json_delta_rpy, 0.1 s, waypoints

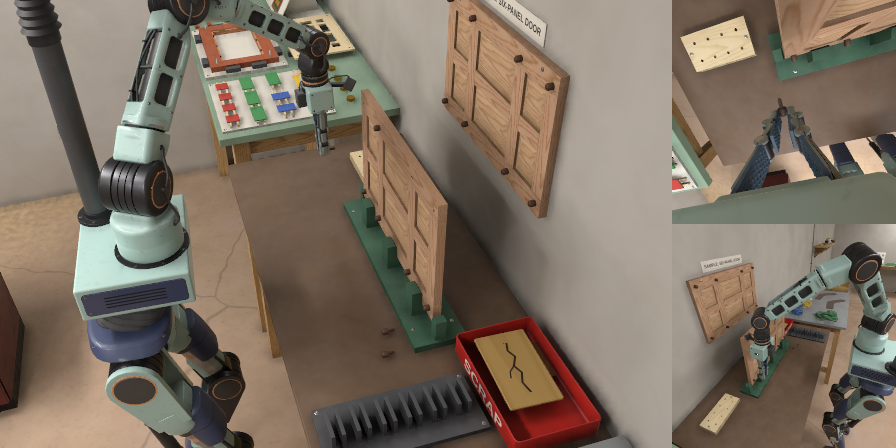R 451 348 990, 5 1 -100, 7 -100 -1, 12. Base. Camera 199 -1180 1953, 14 77 -62, 98 -21 -5

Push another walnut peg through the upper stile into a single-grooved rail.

{"arm": {"position": {"x": 0.7, "y": -8.2, "z": 23.5}, "rotation": {"roll": 0.0, "pitch": 0.2, "yaw": 0.5}, "grip": 0.00}, "base": {"forward": 0.4, "left": 0.5, "turn_left": 0.0}}
